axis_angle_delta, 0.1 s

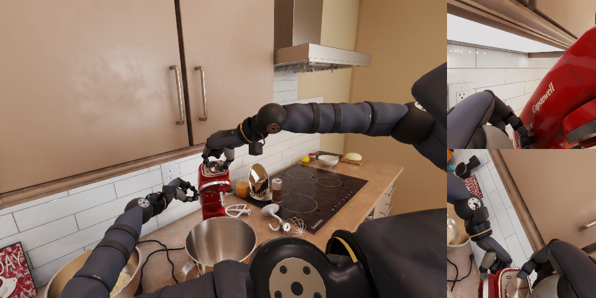R 422 360 434, 38 27 -88, 9 94 33, 16, tips 15 25 124, 15 68 126, 7 44 68, -10 40 60, -21 40 54. L 508 452 294, 52 -63 -58, -84 -22 -50, 6, tips 15 -32 124, 16 -60 125, 6 -45 63, -10 -43 56, -22 -42 51. Camera -154 283 650, 96 8 -28, 7 -100 -5

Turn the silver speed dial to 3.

right position: 0.1 0.0 0.0; rotation: 0.70 0.35 -0.62 4.0; gripper: 0.1; thumb: 0.1 1.1 -0.3; index: 0.2 -1.3 -0.3; middle: 0.0 0.0 -0.3; ring: 0.0 0.1 -0.3; little: 0.0 0.0 -0.2
left position: 0.0 0.0 0.0; gripper: 0.0; thumb: 0.1 -1.3 -0.4; index: 0.2 1.2 -0.4; middle: 0.0 0.0 0.0; ring: 0.0 0.0 0.0; little: 0.1 0.1 0.0
